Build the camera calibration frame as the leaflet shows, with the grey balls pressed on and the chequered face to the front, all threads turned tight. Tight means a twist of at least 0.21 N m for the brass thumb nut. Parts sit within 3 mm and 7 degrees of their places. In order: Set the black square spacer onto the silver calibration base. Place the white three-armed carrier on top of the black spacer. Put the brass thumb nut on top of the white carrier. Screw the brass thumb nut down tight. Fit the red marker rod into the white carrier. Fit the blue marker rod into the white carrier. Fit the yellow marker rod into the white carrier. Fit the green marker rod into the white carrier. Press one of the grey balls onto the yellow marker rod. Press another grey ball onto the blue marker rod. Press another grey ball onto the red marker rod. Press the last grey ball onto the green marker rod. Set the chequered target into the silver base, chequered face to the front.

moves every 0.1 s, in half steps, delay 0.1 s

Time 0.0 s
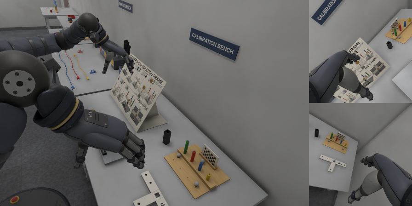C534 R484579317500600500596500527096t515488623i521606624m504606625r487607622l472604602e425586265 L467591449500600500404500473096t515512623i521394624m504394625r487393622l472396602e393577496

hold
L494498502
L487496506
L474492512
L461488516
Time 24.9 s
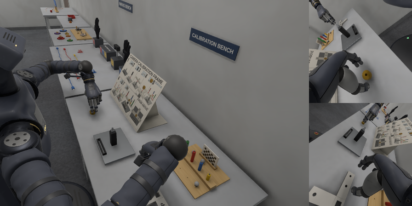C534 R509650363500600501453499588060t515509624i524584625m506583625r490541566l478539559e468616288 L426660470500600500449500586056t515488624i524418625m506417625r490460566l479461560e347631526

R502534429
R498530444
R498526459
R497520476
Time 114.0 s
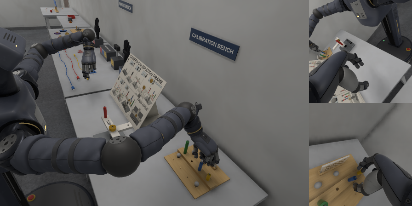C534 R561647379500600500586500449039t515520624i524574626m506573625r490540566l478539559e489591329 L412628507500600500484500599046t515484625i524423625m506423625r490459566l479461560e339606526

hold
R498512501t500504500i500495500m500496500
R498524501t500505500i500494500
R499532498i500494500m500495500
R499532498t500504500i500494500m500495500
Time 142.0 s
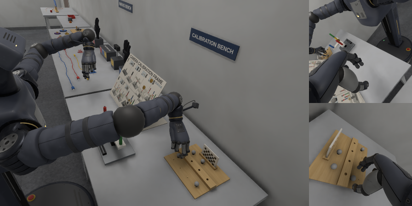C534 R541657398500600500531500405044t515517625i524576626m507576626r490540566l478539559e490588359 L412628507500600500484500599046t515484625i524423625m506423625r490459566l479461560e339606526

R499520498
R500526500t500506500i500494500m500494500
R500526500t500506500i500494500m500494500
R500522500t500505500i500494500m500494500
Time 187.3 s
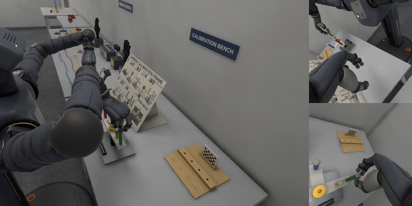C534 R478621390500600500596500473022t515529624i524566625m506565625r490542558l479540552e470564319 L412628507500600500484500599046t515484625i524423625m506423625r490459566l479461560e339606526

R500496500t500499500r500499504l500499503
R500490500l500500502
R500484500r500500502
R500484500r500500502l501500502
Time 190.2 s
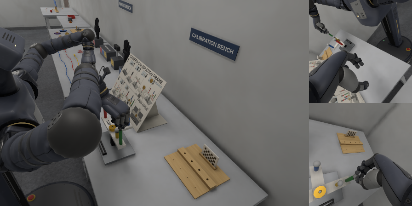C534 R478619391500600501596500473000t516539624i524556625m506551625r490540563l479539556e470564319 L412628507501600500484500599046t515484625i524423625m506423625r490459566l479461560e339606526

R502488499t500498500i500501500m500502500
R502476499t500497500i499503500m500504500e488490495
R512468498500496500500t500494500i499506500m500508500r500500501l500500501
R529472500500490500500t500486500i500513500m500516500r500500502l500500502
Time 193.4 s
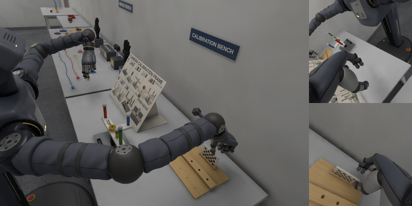C534 R578646389500600500587500550027t515526624i524568625m506568625r490540566l479539559e491600331 L412628507500600500484500599046t515484625i524423625m506423625r490459566l479461560e339606526

R499528498i500496500m500496500
R500528500t499503500i500496500m500496500e499504498
R500522500i500496500m500496500
R500512500t500503500i500495500m500496500
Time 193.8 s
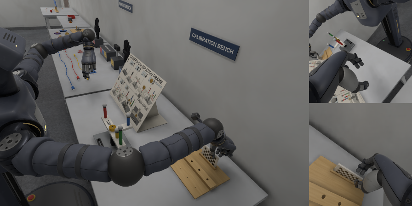C534 R578651389500600500587500550017t515530624i524562625m506562625r490540566l479539559e492601330 L412628507500600500484500599046t515484625i524423625m506423625r490459566l479461560e339606526

R500506500t500503500i500495500m500496500
Rt500503500i500495500m500496500
Rt500503500i500495500m500496500
Rt500503500i500495500m500495500
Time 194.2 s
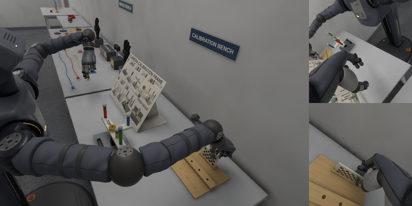C534 R578652389500600500587500550008t515534624i524556625m506557625r490540566l479539559e492601330 L412628507500600500484500599046t515484625i524423625m506423625r490459566l479461560e339606526

Rt500503500i500495500m500495500
Rt500503500i500496500m500495500
Rt500502499i499498499m500499499
Rt501509497i498496498m500497498r500500499l500500499
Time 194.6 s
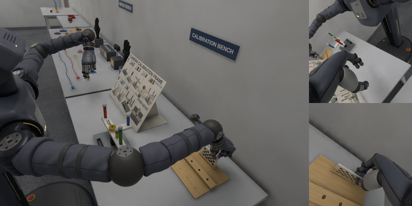C534 R578652389500600500587500550003t515535624i524552626m506553625r490540566l479539559e492601330 L412628507500600500484500599046t515484625i524423625m506423625r490459566l479461560e339606526

Rt502516494i498493496m500495496r500500497l501500497
Rt502517494i498492497m499493497
Rm499493496r500500497l501501497
Ri498491497r500500497
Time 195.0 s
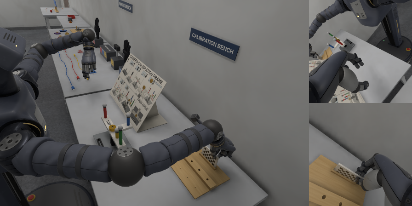C534 R578652389500600500587500550000t515537623i523552625m506553625r490540562l479540556e492601330 L412628507500600500484500599046t515484625i524423625m506423625r490459566l479461560e339606526

Rr500500497l500500498
R500494500r500500497l500500498
R499488498
R496474499r500501497l500501498
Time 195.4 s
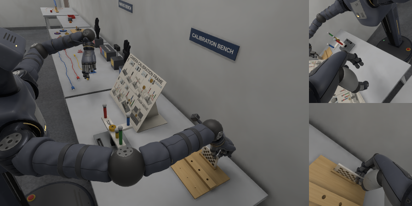C534 R578651389500600500587500550000t515537624i524552625m506552624r491540559l479540554e492601330 L412628507500600500484500599046t515484625i524423625m506423625r490459566l479461560e339606526

R488462502
R464456506
R438458510m500494497r499501499l500501499
R416462512
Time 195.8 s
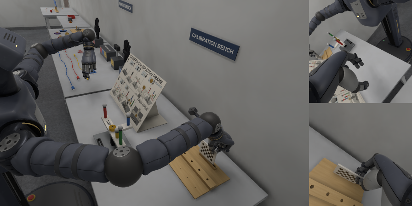C534 R571643390500600500587500550000t515537623i524552625m506552624r490541557l479541552e489596325 L412628507500600500484500599046t515484625i524423625m506423625r490459566l479461560e339606526

R401466517e474466449
R393470519r500502499
R393474519
R403484516
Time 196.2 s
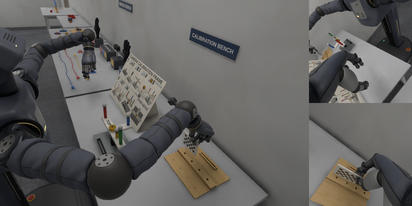C534 R549636394501600501587499549000t515537623i524552625m507553624r490543556l478542551e483591314 L412628507500600500484500599046t515484625i524423625m506423625r490459566l479461560e339606526

R414492513499502502500
R431500512
R447506510e491490490
R466510506e494494493
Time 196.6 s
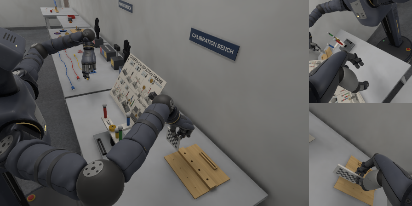C534 R533636397500600500587500549000t515537623i524552625m507553624r490543556l478542551e481589310 L412628507500600500484500599046t515484625i524423625m506423625r490459566l479461560e339606526

R482512503
hold
hold
hold
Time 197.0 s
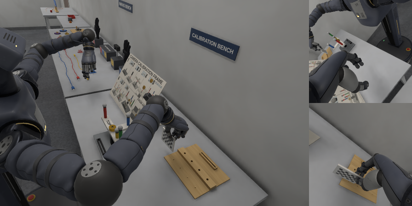C534 R531637397500600500587500549000t515537623i524552625m507553624r490543556l478542551e481590309 L412628507500600500484500599046t515484625i524423625m506423625r490459566l479461560e339606526

hold
R500500500 B496500500
B484500500
B469500503
B455499509
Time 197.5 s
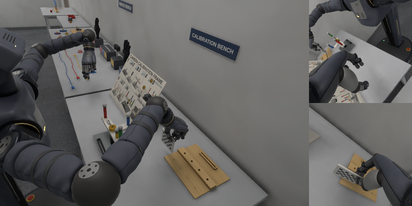C534 R529638393499600499588501547000t515537623i524552625m507553624r490543556l478542551e474590304 L412628505500600499486501599046t515484625i524423625m506423625r490459566l479461560e336606524

B447499512
B445498509
B450498508
B461498506
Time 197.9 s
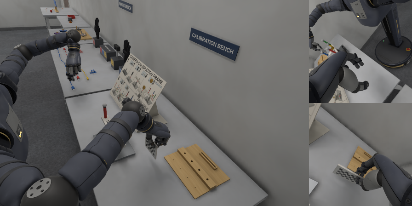C534 R508637384500600500587500548000t515537623i524552625m507553624r490543556l478542551e455590295 L389628494501600500485500599046t515484625i524423625m506423625r490459566l479461560e314606512

B476498503
hold
hold
hold
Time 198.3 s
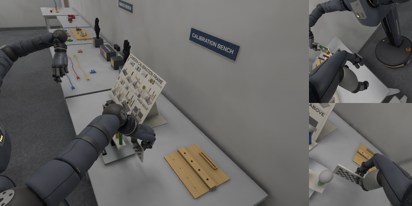C534 R500637381500600500587500549000t515537623i524552625m507553624r490543556l478542551e451590293 L380627490501600500483500599046t515484625i524423625m506423625r490459566l479461560e307606509

hold
hold
hold
hold
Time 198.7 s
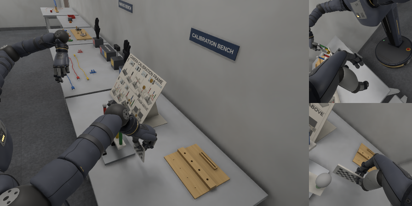C534 R501637381500600500587500549000t515537623i524552625m507553624r490543556l478542551e451590293 L381628490500600500484500599046t515484625i524423625m506423625r490459566l479461560e308606509

hold
hold
hold
R498490501 B500500500
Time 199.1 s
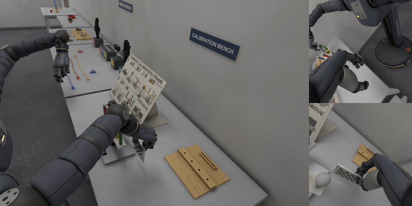C534 R501638381500600500587500549000t515537623i524552625m507553624r490543556l478542551e451590293 L381628491500600500484500599046t515484625i524423625m506423625r490459566l479461560e308606509

R499478504
R497462511
R494450521
R489438533
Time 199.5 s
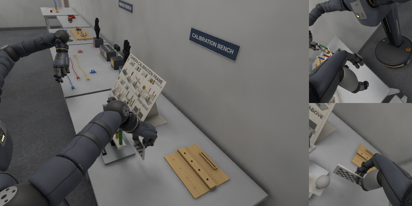C534 R500632382500600500587500549000t515537623i524552625m507553624r490543556l478542551e451587295 L382628490500600500484500599046t515484625i524423625m506423625r490459566l479461560e308606509

R484428544e502460541
R475420555e498450551
R464416563e496448556
R452420562e491450555
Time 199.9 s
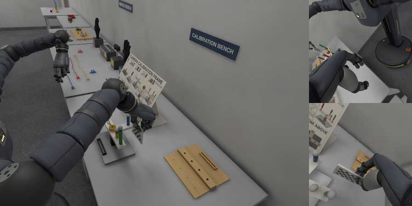C534 R496616392500600500587500549000t515537623i524552625m507553624r490543556l478542551e451577305 L381628491500600500484500599046t515484625i524423625m506423625r490459566l479461560e308606509

R440428558e488452550
R422446546e483458534
R407468532e480464518
R403504510e484480496
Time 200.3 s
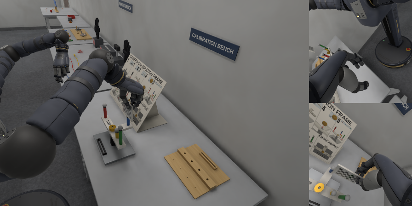C534 R482603404500600500587500549000t515537623i524552625m507553624r490543556l478542551e447568313 L381628491500600500484500599046t515484625i524423625m506423625r490459566l479461560e308606509

R406540492e490494482
R423572481e498508473
R441590478
R458600479
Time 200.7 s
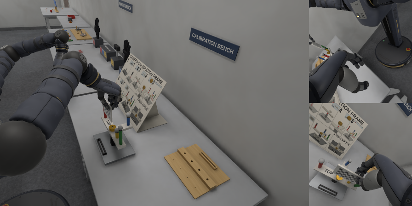C534 R464613403500600500587500549000t515537623i524552625m507553624r490543556l478542551e446569308 L381628491500600500484500599046t515484625i524423625m506423625r490459566l479461560e308606509

R470604482
R480598487e516526499
R488586493e514520506
R494568495
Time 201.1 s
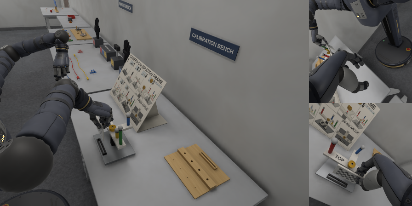C534 R458634399500600500587500549000t515537623i524552625m507553624r490543556l478542551e450575308 L381628491500600500484500599046t515484625i524423625m506423625r490459566l479461560e308606509

R497554497
R499538498
R500524500
Rt502516494m499494498
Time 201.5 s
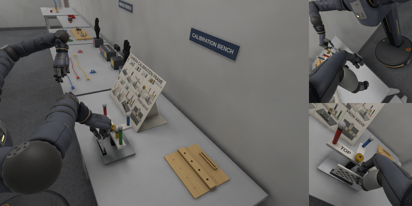C534 R457645399500600500587500549000t515537623i524552625m507553624r490543556l478542551e452578309 L381628491500600500484500599046t515484625i524423625m506423625r490459566l479461560e308606509

hold
hold
R499500496508504493500
R498500492516508489500
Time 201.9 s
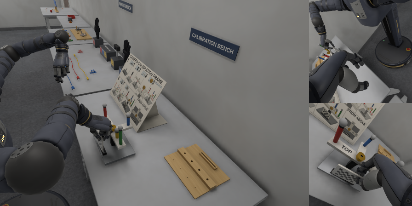C534 R457645399500600501587499549000t515537623i524552625m507553625r490543556l478542551e453579309 L381628491500600500484500599046t515484625i524423625m506423625r490459566l479461560e308606509

R498502494512506492500
R499506498
R500510500
R500512500
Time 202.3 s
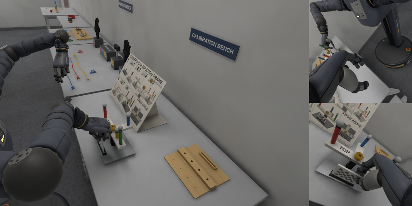C534 R457646398505600507589492546000t515537623i524552625m507553625r490543556l478542551e453580307 L381628490500600500484500599046t515484625i524423625m506423625r490459566l479461560e308606509

R500512500
R499514498
R499518498
R501520498
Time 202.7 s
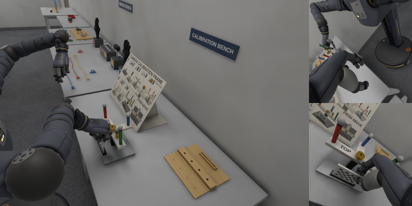C534 R457647399506599508589491546000t515538623i524552626m507553625r490543556l478542551e453581308 L381628491500600500484500599046t515484625i524423625m506423625r490459566l479461560e308606509

R501520498
hold
hold
Rt502514495i498491496m499492496
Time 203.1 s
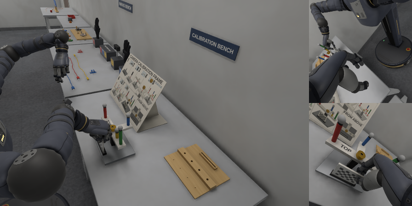C534 R457648399506599508589491546000t515538623i524552626m507553625r490543556l478542551e454582308 L381628491500600500484500599046t515484625i524423625m506423625r490459566l479461560e308606509

R499512498
R499504498e498494501
R499494498e495490497
R499486498e494490495
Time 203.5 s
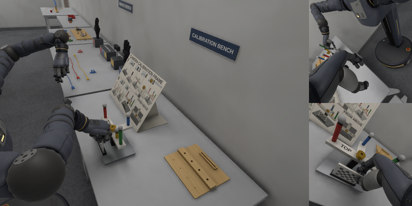C534 R457648398505600508589492546000t515538623i524552625m506553625r490543556l478542551e453581308 L381628491500600500484500599046t515484625i524423625m506423625r490459566l479461560e308606509

R500480500e496492493
R500486500e496494495
R500494500
hold
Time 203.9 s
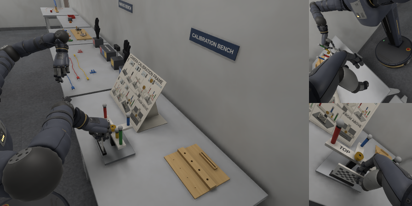C534 R457646398505600507589492546000t515538623i524552625m506553625r490543556l478542551e452579307 L381628491500600500484500599046t515484625i524423625m506423625r490459566l479461560e308606509

hold
R499500498507500494500
R498500499509502489500
R498504499507502489500
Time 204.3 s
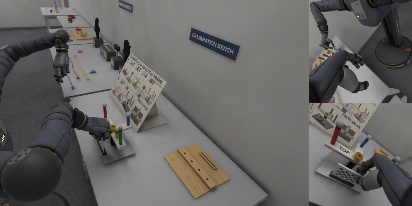C534 R457645398509599511589487545000t515538623i524552625m506553625r490543556l478542551e452580306 L381628491500600500484500599046t515484625i524423625m506423625r490459566l479461560e308606509

R500506500
R500512500
R499514498
R499516498
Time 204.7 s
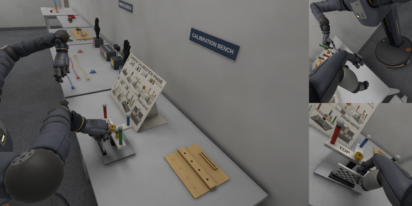C534 R457648398512599512588484544000t515538623i524552625m506553625r490543556l478542551e453581307 L381628491500600500484500599046t515484625i524423625m506423625r490459566l479461560e308606509

R500518500
R500518500
R500512500
R500506500
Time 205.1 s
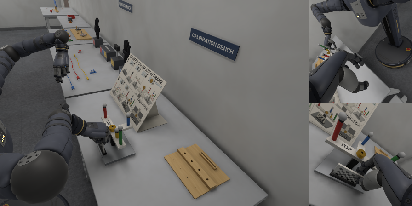C534 R457651398512599512588484544000t515538623i524552625m506553625r490543556l478542551e454583308 L381628491500600500484500599046t515484625i524423625m506423625r490459566l479461560e308606509

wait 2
R500502500t501507498i499496498m499496498
Rt500501500i500499500m500499500
Rt500499500i500502500m500502500
Rt500497500i500503500m500503500
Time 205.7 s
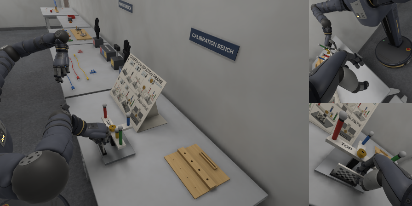C534 R457651398512599512588484544002t515537624i525553626m506554626r490543556l478542551e454583308 L381628491500600500484500599046t515484625i524423625m506423625r490459566l479461560e308606509

Rt500496500i500504500m500504500
R500498500t500494500i500508500m500507500r500499502l500499501
R499496498t500496501r500497503l500498504
R498492499t500499501i499505500r500499505l500499503
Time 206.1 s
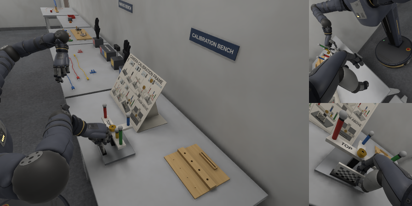C534 R457651398511599512588484544013t515531624i525559625m506560625r490542557l478541552e454583308 L381628491500600500484500599046t515484625i524423625m506423625r490459566l479461560e308606509

R497480497m500502500r500499503l501499506e491484497
R495468497r500500502l501499504
R486456494r500500502l501499504
R480452489r500500502
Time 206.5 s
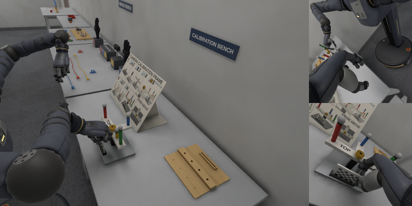C534 R456646398512599512588484544017t515531625i524563625m506563625r490541561l479539558e452580306 L381628491500600500484500599046t515484625i524423625m506423625r490459566l479461560e308606509

R485468490r500500502
Rr500500502
Rr500500502
R502500501r500500502
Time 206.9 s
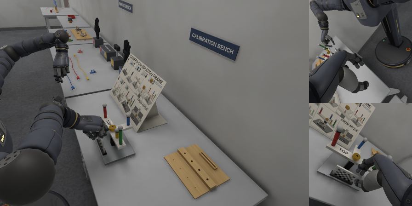C534 R453641396512599512588484544017t515531625i524563625m506563625r490541564l479539560e451578304 L381628491500600500484500599046t515484625i524423625m506423625r490459566l479461560e308606509

R500498500t500496500i500503500m500503500
R497492497498502501500t500488500i500512500m500512500
R493484492499504502500t500486500i500514500m500514500
R490474488497508503500
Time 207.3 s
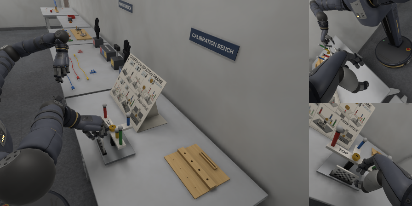C534 R453640396511599511589485543032t515524625i524570626m506570625r490541565l479539560e450577304 L381628491500600500484500599046t515484625i524423625m506423625r490459566l479461560e308606509

R486462481497510503500
R481446477495514506500e473466487
R477436471494516508500e468462484
R476426468492518509500e466462485
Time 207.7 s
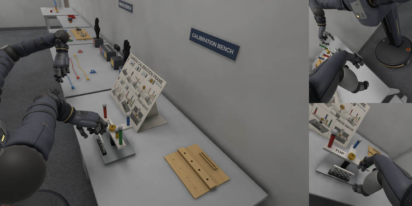C534 R450631391509599508593489536046t515517625i524577625m506577625r490541565l479539560e445571301 L381628491500600500484500599046t515484625i524423625m506423625r490459566l479461560e308606509

R475422466492520509500e466466485
R476428468494518508500e469470488
R477438471494516508500e474476489
R480452475495514506500
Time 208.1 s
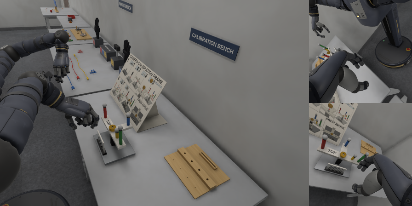C534 R444615384503600503597496524046t515517625i524577625m506577625r490541565l479539560e438565298 L381628491500600500484500599046t515484625i524423625m506423625r490459566l479461560e308606509

R483466478495510506500
R489486484497508503500
R495502491
hold
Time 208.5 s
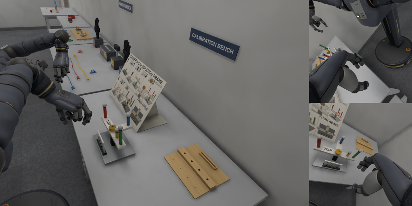C534 R441609380501600500599499516046t515517625i524577625m506577625r490541565l479539560e436563297 L381628491500600500484500599046t515484625i524423625m506423625r490459566l479461560e308606509

hold
hold
hold
hold
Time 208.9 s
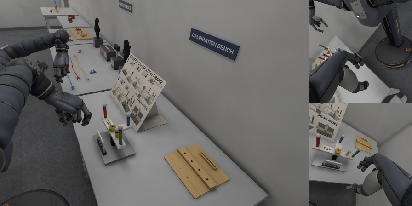C534 R441610380501600500599499516046t515517625i524577625m506577625r490541565l479539560e436563297 L381628491500600500484500599046t515484625i524423625m506423625r490459566l479461560e308606509

hold
hold
hold
hold
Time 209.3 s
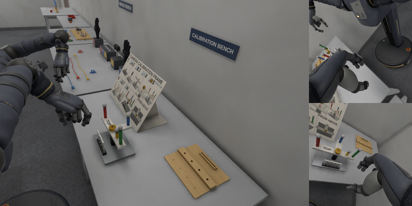C534 R441610380501600500599499516046t515517625i524577625m506577625r490541565l479539560e436563297 L381628491500600500484500599046t515484625i524423625m506423625r490459566l479461560e308606509

hold
